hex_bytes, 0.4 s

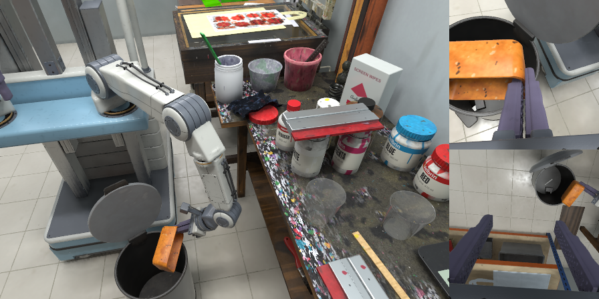R -469 277 466, 0 100 0, 98 0 18, 80. L -177 822 515, -70 68 22, 10 -21 97, 2. Camera 1285, -1 67 74, 100 2 0

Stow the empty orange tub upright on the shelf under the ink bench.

8008008008008008000005C583E74F9B44D578BFFF
